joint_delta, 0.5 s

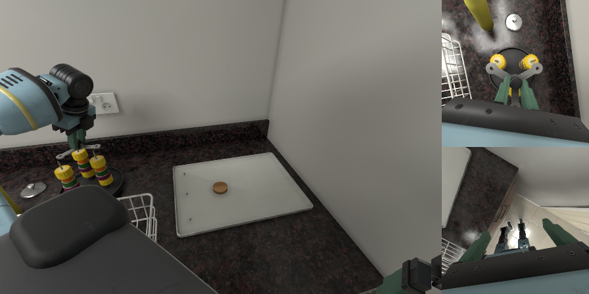R joints 169 22 -129 137 132 -52 79, 257 -111 289, 21 0 -98, 0 -100 0, 110. L joints 85 98 -70 89 71 -103 -77, 249 728 214, -15 32 -94, 90 44 0, 23. Torso joints 521. Base. Head 35 34. Camera 77 51 554, 68 47 -56, 57 -82 0

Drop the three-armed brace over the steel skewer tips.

L492500496503498508506478 B500500500 E500500
